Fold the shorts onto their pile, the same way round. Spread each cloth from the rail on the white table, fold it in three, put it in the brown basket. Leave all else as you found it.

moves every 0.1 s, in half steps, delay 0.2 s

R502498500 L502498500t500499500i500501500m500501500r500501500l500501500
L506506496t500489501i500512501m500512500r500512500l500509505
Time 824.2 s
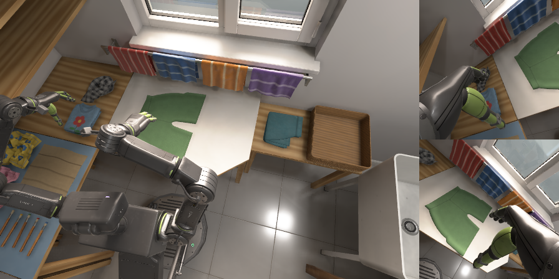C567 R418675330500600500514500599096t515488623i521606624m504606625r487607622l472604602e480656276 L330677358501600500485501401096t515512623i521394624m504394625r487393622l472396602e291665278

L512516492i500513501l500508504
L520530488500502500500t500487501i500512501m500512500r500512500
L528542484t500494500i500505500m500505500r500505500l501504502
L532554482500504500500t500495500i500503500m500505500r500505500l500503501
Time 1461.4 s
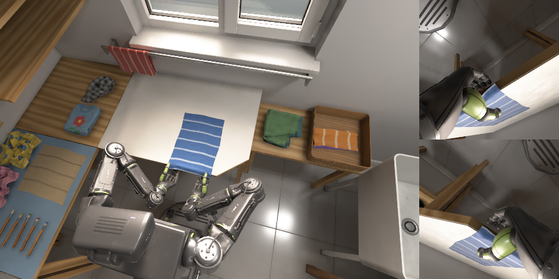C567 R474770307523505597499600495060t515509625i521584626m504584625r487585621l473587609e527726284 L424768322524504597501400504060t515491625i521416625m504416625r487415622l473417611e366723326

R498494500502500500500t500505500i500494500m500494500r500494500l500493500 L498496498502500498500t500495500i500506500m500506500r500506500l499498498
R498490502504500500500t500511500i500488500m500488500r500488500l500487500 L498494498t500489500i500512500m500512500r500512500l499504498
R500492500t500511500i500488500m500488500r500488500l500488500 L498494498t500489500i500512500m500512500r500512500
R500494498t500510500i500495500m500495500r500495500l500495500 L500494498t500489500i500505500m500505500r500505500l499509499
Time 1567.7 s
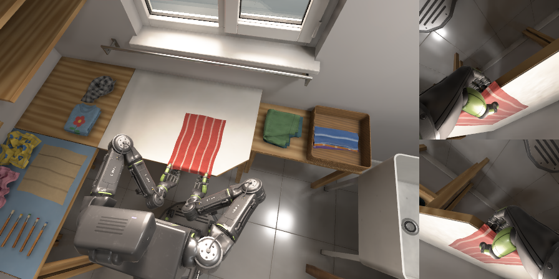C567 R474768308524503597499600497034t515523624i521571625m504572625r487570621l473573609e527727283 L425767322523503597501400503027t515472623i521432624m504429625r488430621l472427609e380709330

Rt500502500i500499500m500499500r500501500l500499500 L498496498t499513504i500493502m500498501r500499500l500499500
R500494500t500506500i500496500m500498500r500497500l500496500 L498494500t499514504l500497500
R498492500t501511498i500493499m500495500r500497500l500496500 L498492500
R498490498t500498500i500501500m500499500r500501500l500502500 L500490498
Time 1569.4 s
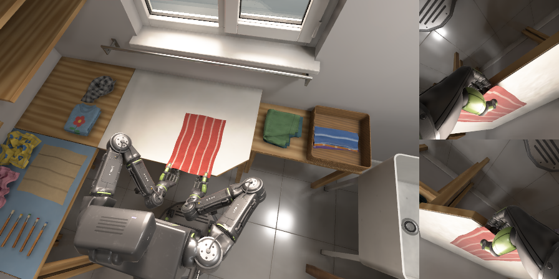C567 R474765308524503597499600497020t515529624i521564625m504564625r487564622l472566609e528726284 L425764322523503597501400503017t515469625i521437626m504437625r488436622l472434610e380706330

Rt500503500i500496500m500495500r500495500l500495500 Lt500496500i500506500m500505500r500505500l500506500
Rt499504500i500496500m500495500r500495500l500495500 Lt500495500i500506500m500505500r500505500l500506500
Rt499504500i500495500m500495500r500495500l500495500 Lt500495500i500506500m500505500r500505500l500506500
Rt500504500i500495500m500495500r500495500l500494500 Lt500495500i500506500m500505500r500505500l500506500
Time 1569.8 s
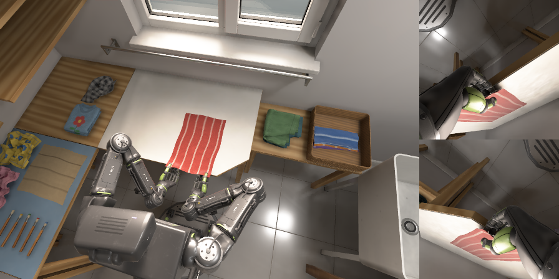C567 R474765308523503597499600497011t515533624i521559625m504558625r487558622l472559609e528726284 L425764322523503597501400503005t515464625i521444626m504443625r488442622l472442610e380706330

Rt500504500i500495500m500495500r500495500l500494500 Lt500495500i500506499m500505500r500505500l500506500
Rt500504500i500495500m500495500r500495500l500494500 Lt500494500i500507498m500505500r500505500l500505500
Rt500504500i500495500m500495500r500494500l501495500 Lt500492499m500505500r500505500
Rt500504500i500495499m500495500 Lt500493499i500504499m500503500r500505500
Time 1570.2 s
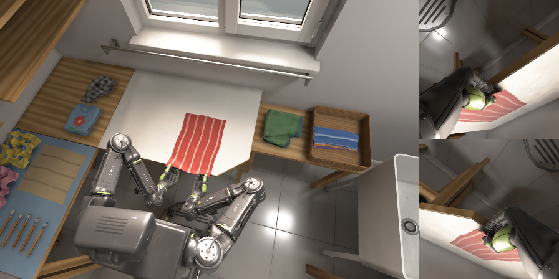C567 R474765308523503597499600497001t515537624i521553626m504552625r487551622l472552609e528726284 L425764322523503597501400503000t515461626i521447626m504449626r488449622l472449610e380706330

Rt500505500i500494499m500495500 Lt501486495i499508497m500504498
Rt500507500 Lt502476490i498514494m501506496
Rt501508498m501497499 Lt503469486i498518492m501508495
Rt502518493i499490496m501494497 Lt503470487
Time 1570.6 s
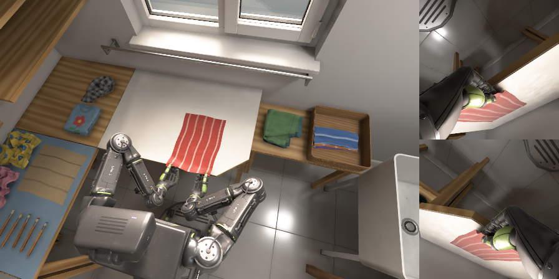C567 R474765308523503597499600497000t515538626i521551626m503549627r487547622l473549609e528726284 L425764322523503597501400503000t515460626i521448626m504451626r488453622l472451610e380706330

Rt503527488i498484494m501491495
Rt503529487i498483493m501491495
hold
hold
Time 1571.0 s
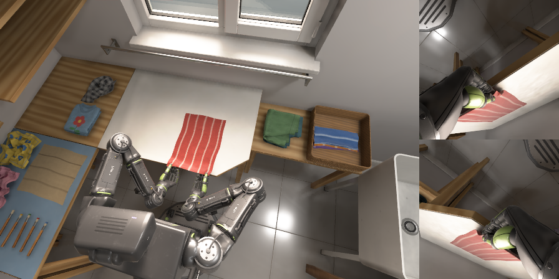C567 R474765308523503597499600497000t515541625i521551626m504548626r487547622l473549609e528726284 L425764322523503597501400503000t513458625i520448626m504451625r488453622l472451610e380706330

hold
hold
R500498500
R500498502 L500498500
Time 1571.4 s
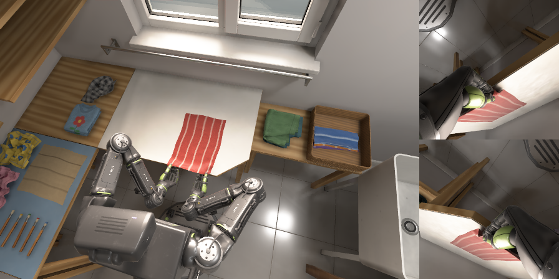C567 R474765308523503597499600497000t514541625i519549625m505548626r487547622l473549609e528726284 L425764322523503597501400503000t513458625i520448626m504451625r488453622l472451610e380706330

R500498504 L500498504
R500498504 L500498504
R500498504 L500498504
R500496504 L500498504
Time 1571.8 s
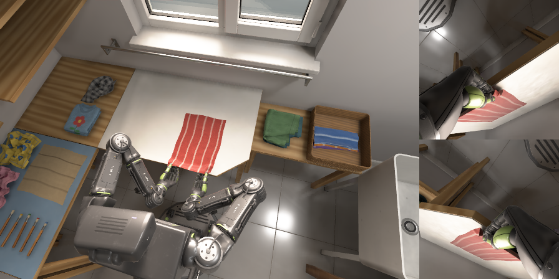C567 R474765309523503597499600497000t514541625i519549625m505548626r487547622l473549609e528725284 L425764323523503597501400503000t513458625i520449626m504451625r488453622l472451610e379706330

hold
R500498500
hold
hold
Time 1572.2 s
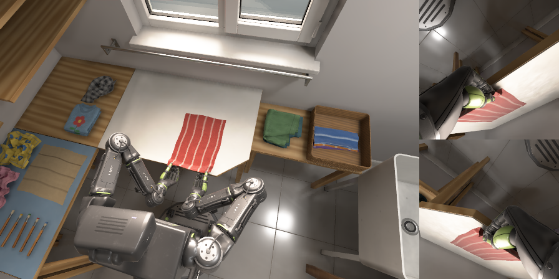C567 R474765309523503597499600497000t514541625i519549625m505548626r487547622l473549609e528725283 L425764324523503597501400503000t513458625i520448626m504451625r488453622l472451610e379706330

hold
hold
hold
R500494502496502500500 L500496502496500500500
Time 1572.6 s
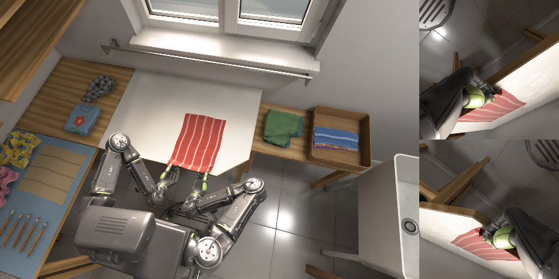C567 R474765309523503597499600497000t514541625i519549625m505548626r487547622l473549609e528725283 L425764324523503597501400503000t513458625i520448626m504450625r488453622l472451610e379706330

R501490506492502501500 L501490506492500503500
R503484510488500503500 L501486512488500503500
R503480512482500504500 L501482514484500504500
R503474514480500504500 L503476514480500504500
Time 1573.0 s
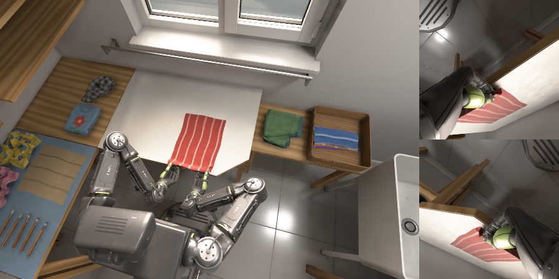C567 R475763311524509597498600491000t514541625i519549625m505548626r487547622l473549609e530722283 L425762325523509597503400509000t513458625i520448626m504450625r488453622l472451610e376702331

R503470514478500506500 L503472514478500506500
R503466514478500506500 L501468514478500506500
R503466512478500506500 L501466512478500504500
R503466508480500506500 L501466510480500504500
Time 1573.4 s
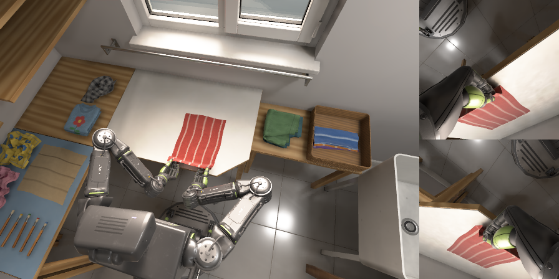C567 R475758314523525594494597475000t514541625i519549625m505548626r487547622l473549609e534715282 L426757328523525594506403524000t513458625i520448626m504451625r488453622l472451610e367692330

R501466506482500504500 L501468508482500506500
R501472506486500503500 L500472504486500503500
R500480502490500503500 L500480502490500501500
R500488500 L500488502
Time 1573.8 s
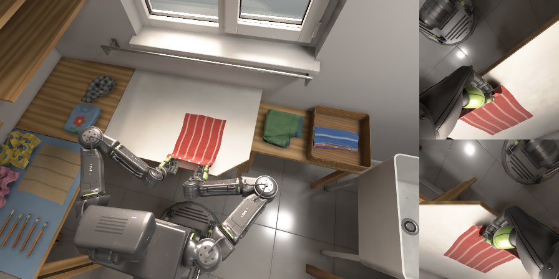C567 R476753315522537590491593464000t514541625i519549625m505548626r487547622l473549609e536709282 L426752330522538590509407536000t513458625i520448626m504451625r488453622l472451610e362686328

R500496500498500500500 L500494500
hold
R500498498
hold
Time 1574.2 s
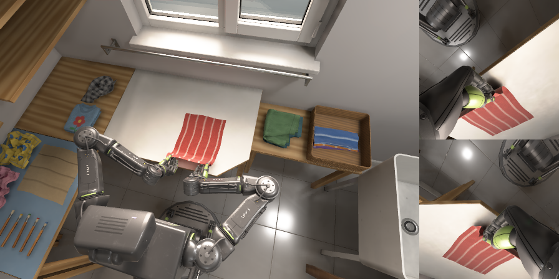C567 R476751316522541589490591460000t514541625i519549625m505548626r487547622l473549609e537707281 L427750330522540589509409539000t513458625i520449626m504451625r488453622l472451610e360684328

hold
R500490498498500500500 L500492498496500502500
R500480498494500501500 L500482498492500503500
R498470498488500503500 L498470500488500503500
R498462496484502506500 L498462498484500504500
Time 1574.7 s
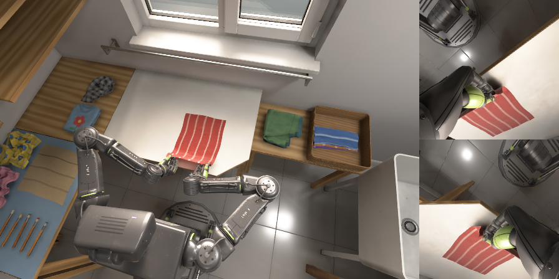C567 R476749316522543588490590458000t514541625i519549625m505548626r487547622l473549609e537706281 L427748330521543588510410542000t513458625i520449626m504451625r488453622l472451610e359682327

R498454496482502506500 L500456498482500506500
R500448496480500504500 L500452498480500506500
R500446496480500504500 L500448498482500506500
R498448496484500504500 L500450498484500504500
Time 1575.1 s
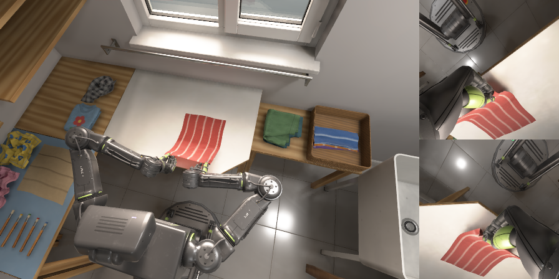C567 R476740315520555581487583447000t514541625i519549625m505548626r487547622l473549609e537699281 L426740330520556581514417554000t513458625i520449626m504451625r488453622l472451610e355676325

R497450494490500503500e496464500 L500450496488500503500
R497450492494500503500e498454496 L499450494
R497450492e499446492 L499452492498498500500
R497450492498500500500e495454494 L499452492498498500500
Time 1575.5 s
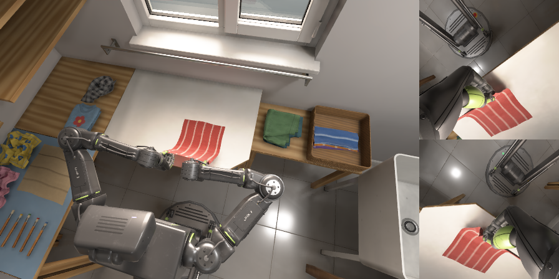C567 R475730314519563576485578439000t514541625i519549625m505548626r487547622l473549609e537691281 L426729329519563576516422561000t513458625i520449626m504451625r488453622l472451610e354671323

R497452492496500500500e496466496 L499452494498500500500
R497452492496500500500e497460492 L497452494496500502500
R499452492496500500500e499452486 L497450492
R499452490e497460488 L499452490498500500500
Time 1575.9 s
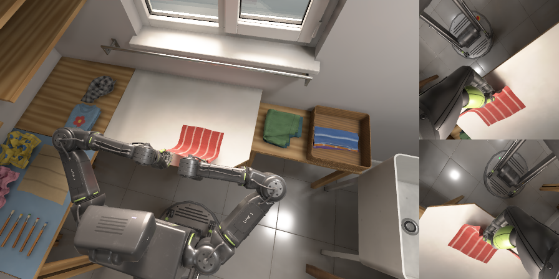C567 R475719313518564574485576437000t514541625i519549625m505548626r487547622l473549609e536681280 L426719327518565574516424563000t513458625i520449626m504451625r488453622l472451610e353667320

R497454490498500500500e495470492 L499454490498500500500
R497458490498500500500 L497460492
R497468492498500500500 L497468494498500502500
R497476494e499480492 L500476496e501484492
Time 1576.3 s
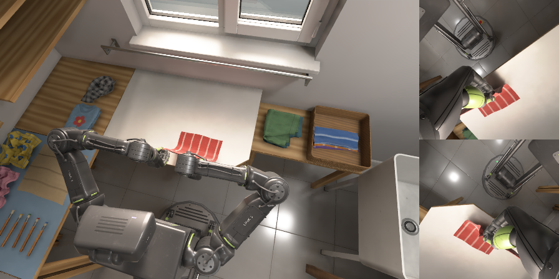C567 R474710311518566573485575436000t514541625i519549625m505548626r487547622l473549609e535674278 L426709325518566573516425564000t513458625i520449626m504451625r488453622l472451610e353663318

R500486496e501482492 L500488498
hold
L500498498
hold
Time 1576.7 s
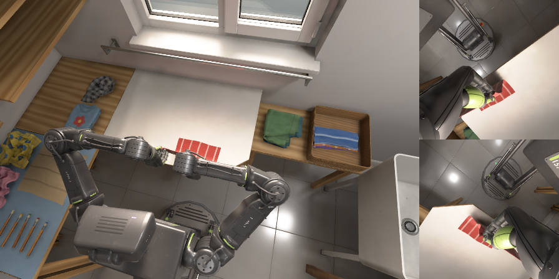C567 R474707310518566573484575435000t514541625i519549625m505548626r487547622l473549609e535671276 L426706325518567572517426565000t513458625i520449626m504451625r488453622l472451610e353660317

hold
hold
hold
hold
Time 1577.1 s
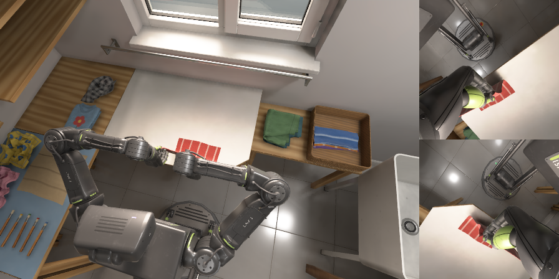C567 R474707310518566573484575435000t514541625i519549625m505548626r487547622l473549609e535671276 L426706325517567572517426565000t513458625i520449626m504451625r488453622l472451610e353660317

hold
R503498506 L502498504
R507500513498500502500 L505500514
R512504521 L508504523498498498500
R513506527498500500500 L513504529
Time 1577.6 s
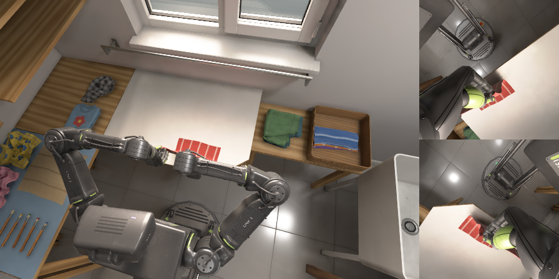C567 R475707312518567572484574435000t514541625i519549625m505548626r487547622l473549609e535672276 L426706327518567572517425565000t513458625i520449626m504451625r488453622l472451610e353661317

R513508531 L515506531498500500500
R515510533498500500500 L513510533
R515512533 L513514533498500500500
R515516531 L513516531
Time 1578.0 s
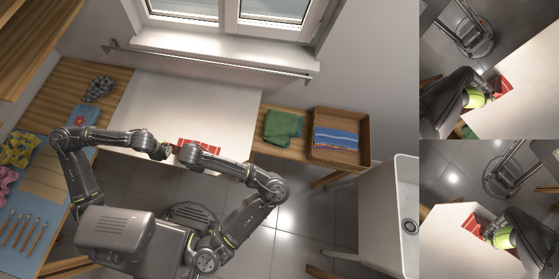C567 R478709319517568571484573434000t514541625i519549625m505548626r487547622l473549609e536675277 L429708334517568571516427566000t513458625i520449626m504451625r488453622l472451610e356663320

R513520529500500500500 L513520529
R511524527 L513524527500500500500
R511528525500500500500 L511528525
R513532525 L511530525e511512507
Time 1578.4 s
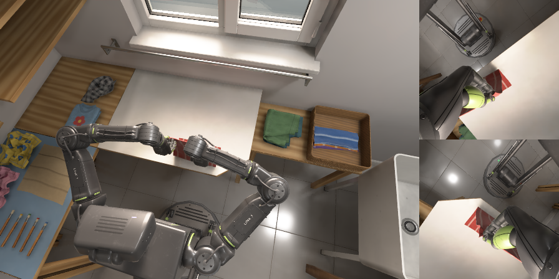C567 R481714326517569570483573433000t514541625i519549625m505548626r487547622l473549609e537679278 L432713341517569570516428567000t513458625i520449626m504451625r488453622l472451610e359667322

R511532527 L511532525498500500500
R509530527498500500500e500512504 L509530525
R509528525 L509530525
R509526527 L509528525
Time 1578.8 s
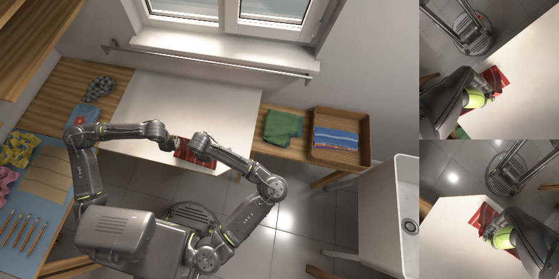C567 R484722332517570570483572432000t514541625i519549625m505548626r487547622l473549609e537683279 L435721347516570570516428568000t513458625i520449626m504451625r488453622l472451610e361670324

R509528527 L507526527
R509528527 L507528527498500500500
R509528527 L509528527
R509526527498500500500 L509526527
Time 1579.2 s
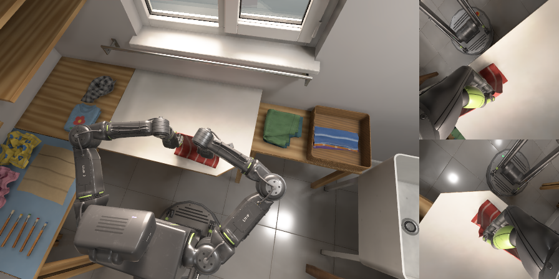C567 R486728339517570569483571432000t514541625i519549625m505548626r487547622l473549609e536686281 L437727354516570569516429568000t513458625i520449626m504451625r488453622l472451610e364675326

R507524525 L507524525
R504522522 L504522522
R504516516 L504516516
R503512510 L501510510
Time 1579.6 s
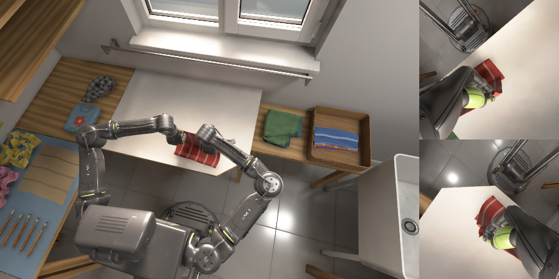C567 R487734345517571568483571431000t514541625i519549625m505548626r487547622l473549609e535689283 L439733360516571569516429569000t513458625i520449626m504451625r488453622l472451610e366679328

L500504504
hold
R498496498 L498498498
L498498498498500500500
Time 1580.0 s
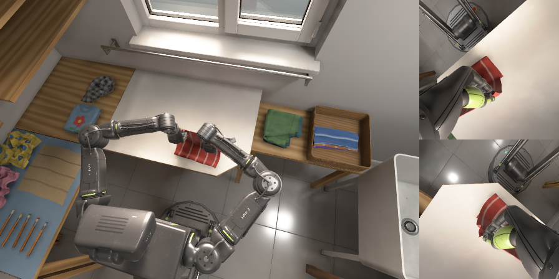C567 R488736346517571569483571431000t514541625i519549625m505548626r487547622l473549609e535690283 L439735361516570569516429569000t513458625i520448626m504451625r488453622l472451610e367680328

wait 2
R500498498
hold
R500502496 L500500502502502500500
R499506494500502500500 L504502504502504500500
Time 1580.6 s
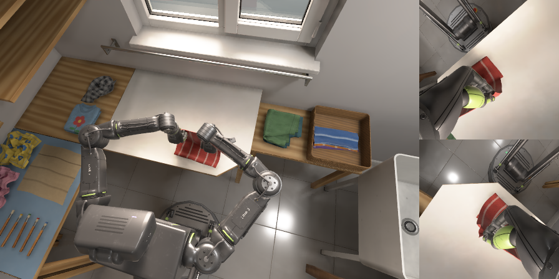C567 R488736346517571569483571431000t514541625i519549625m505548626r487547622l473549609e535690283 L439735361516571568516430569000t513458625i520448626m504451625r488453622l472451610e367680328

R499510488500506500500 L507504505500506500500
R500514484500508500500 L507508505500508500500
R498518482 L502512500500506500500
R496518480500502500500 L499514494500504500500e500502500
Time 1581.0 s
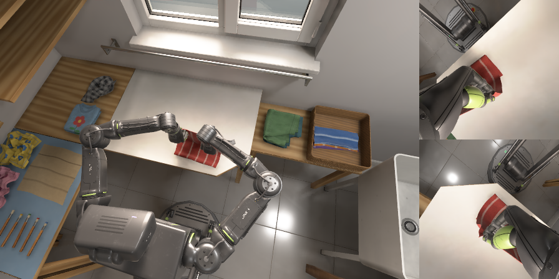C567 R488739344519571568480571432000t514541625i519549625m505548626r487547622l473549609e535692283 L440737363519571568519429568000t513458625i520448626m504451625r488453622l472451610e368681328

R494518478 L497514486
R494518477 L494516478
R493516475 L491518473
R494516477 L491518471
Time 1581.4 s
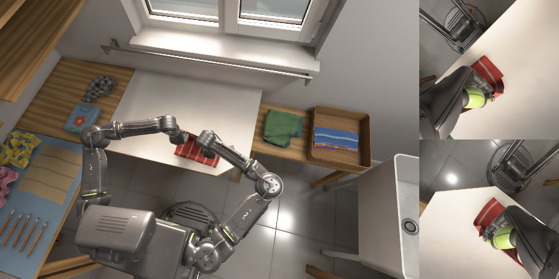C567 R487743340520571568480571432000t514541625i519549625m505548626r487547622l473549609e537693282 L440740361520571568520429568000t513458625i520448626m504451625r488453622l472451610e368681328

R494518477 L493518471
R494518477e504500496 L493520473
R494516478e502502498 L492518477
R494516478e502506498 L492518477
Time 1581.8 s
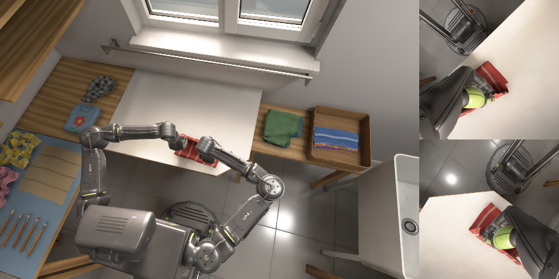C567 R486748335520571568480571432000t514541625i519549625m505548626r487547622l473549609e538695280 L439745354520570568520429567000t513458625i520448626m504451625r488453622l472451610e365684328

R494518478e502510498 L494518477
R494518478 L494520477
R494516478 L494518478
R494518478 L494518478
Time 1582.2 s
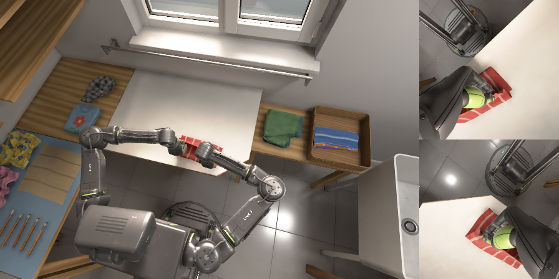C567 R485752331520571568480571432000t514541625i519549625m505548626r487547622l473549609e539697279 L437749350520570568520429567000t513458625i520448626m504451625r488453622l472451610e364685329

R494516480 L494518478
R494516480 L494520478
R494518480 L492520479
R494518480 L492518479
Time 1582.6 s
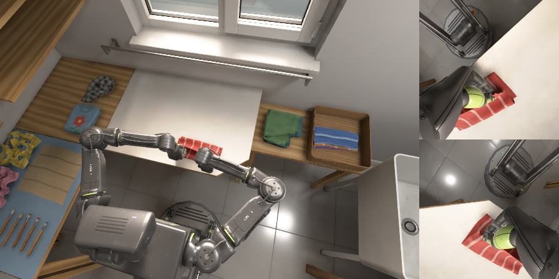C567 R483756326520571568480571432000t514541625i519549625m505548626r487547622l473549609e540699279 L436754345520570568520429567000t513458625i520448626m504451625r488453622l472451610e363687329

R494516482 L494518480
R494514484 L494516482e498500500
R495512486 L497512486
R497508490 L497508488
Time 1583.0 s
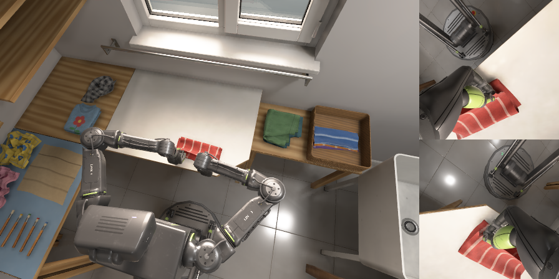C567 R482760323520571568480571432000t514541625i519549625m505548626r487547622l473549609e540702278 L435759342520570568520429567000t513458625i520448626m504451625r488453622l472451610e363689329

hold
R498500496
hold
R500498498 L500498498
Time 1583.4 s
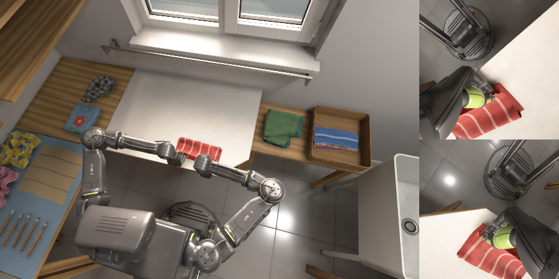C567 R482761322520571568480571432000t514541625i519549625m505548626r487547622l473549609e540702278 L435760340520570568520429567000t513458625i520448626m504451625r488453622l472451610e363689329

hold
R500496498500498500500t504525489i501486494m499493496r500501500l499501500 L500498496500498498500t505474489i500516494m500506497r500499500l500499500
R499494494500494500500t502512494i501496498m499503498r499508501l499505500 L499496494500494498500t504488495i501505498m500497499r499491501l499493500
R499494492500492500500t502493499i502512501m499514500r500514501l498517501 L497496494500492500500t502508499i501488501m500487500r499484501l499483500
R499494494t502484500i502515500m500517500r500523501l500519500 L499494494500494500500t502517499i500483499m500485500r500481501l500481500
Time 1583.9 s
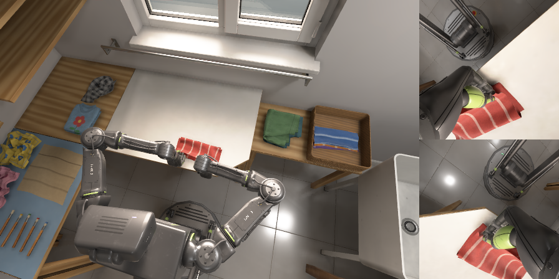C567 R482761321519571568480571432000t514541625i518549625m505547626r487547622l473549609e541702278 L435760340520570568520429568000t513458625i520448626m504451625r488453622l472451610e363689329

R500494498t501481500i502520500m500520500r501516500 L500494496t502520499i500483498m500483500r501489499l501488500
R498494498t500487501i502513500m500512500r501509499l501507499 Lt500514500i500490499m500490500r501491499l501492499
R498496496t500495500i501506500m500505500l501505500 L498496496t500505500r500495499
R497496494502498498500 L497496492502500500500i500500501
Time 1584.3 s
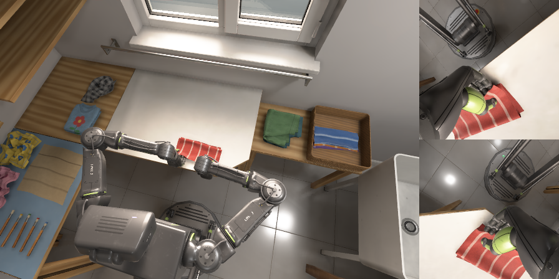C567 R482760321517571569483571431026t515526624i520567625m504567625r487569623l472568609e541702277 L435759339517570569517429569026t515474624i521432625m504433625r488435622l472432610e363689329

R497496492504500498500t500501500i500499500 L497496488504500500500
R497498488504500500500 L494498484504500500500
R497500486504500500500 L494498482504500498500
R496500482504500498500 L494498478504500498500
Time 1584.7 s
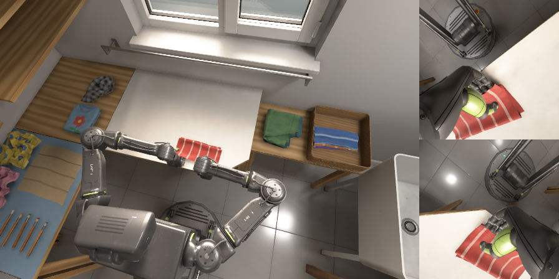C567 R481760320517569570483572433031t515524624i521570625m504569625r488570622l473572610e541702277 L434759338518569570516428567031t515476624i521431626m504430625r488430622l472428609e363688329

R496498480504500498500 L493498475506500499500
R494500480506500499500 L493500473
R494500480 L493500473504500498500
R494500480504500500500 L493502471504500498500
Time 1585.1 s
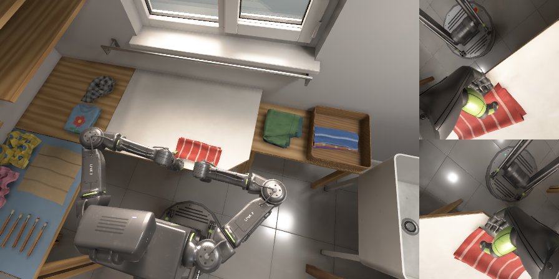C567 R481760316518567572484574435030t515524624i521569625m504569625r488570622l473572610e542702276 L433759333518566573516425565031t515476624i521431626m504430625r488430622l472428609e363688329

R494500480504500498500 L491500473504500500500
R494500482 L494500477
R495500486 L494498480
R497500488 L496498484
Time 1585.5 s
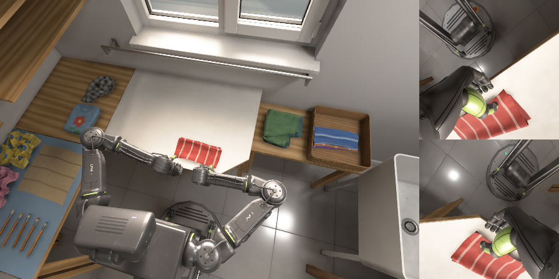C567 R480760313518565574485576437030t515524624i521569625m504569625r488570622l473572610e542703276 L432759328519565574515424563031t515476624i521431626m504430625r488430622l472428609e363688329

L497498490
R500498496
hold
hold
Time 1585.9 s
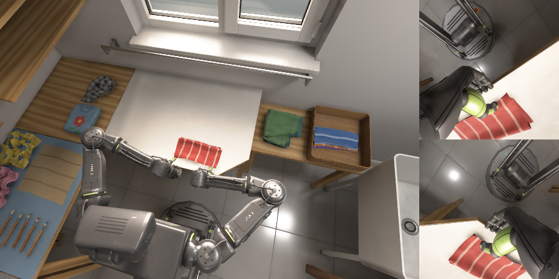C567 R479760311518565574485576437030t515524624i521569625m504569625r488570622l473572610e542703277 L431759325519564574515423562031t515476624i521431626m504430625r488430622l472428609e363688329

R498496496t500496500i500504500m500504500r500504500l500504500 L500498496t500504500i500496499m500496500r500496500l500496500
R497496494502500500500t500484500i500516500m500516500r500513500l500516500 L499496494502498500500t500515500i500484499m500484500r500486500l500484500
R495498492t500473500i500527500m500525501r500524500l499525496 L499496492t500527500i500473500m500478501r500476500l500479499
R497500492502500500500t500472500i500529499m500529500r500522501l500523494 L497498492t500529500i500471500m500472500r500477501l500478496
R498502496t500480499r500518499 L497502494502500500500r500483499
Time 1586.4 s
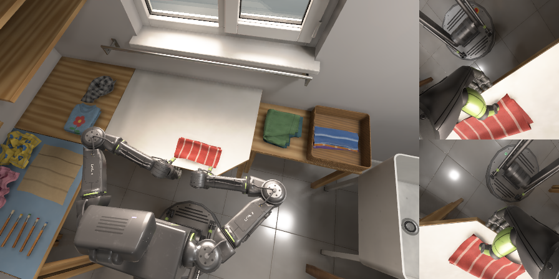C567 R479760310519564575485577438059t515510625i521585626m504584626r488583622l472588610e542703277 L431759324518564575515423562059t515490625i521416626m504416625r487417622l472413609e364688329

R498504498502500500500r500512499l500507497 L500506498r500489499l500491496
R498506498 L500506500r500493499
R498506500502500500500 L500506500502500498500
R498506500 L500506500
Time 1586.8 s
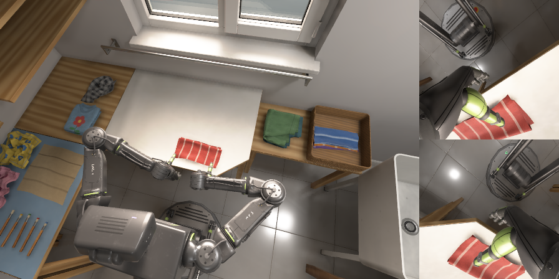C567 R479761309518563575485577439096t515491624i521603625m504603625r488603622l472601604e541704277 L431760324518563575515423561096t515509624i521397625m504397625r487397621l472399604e364689329

R498504500502500500500 L500506498502500500500
R498504500 L500506498
R498506500502500500500 L500506500502500500500
R498506500 L500504500
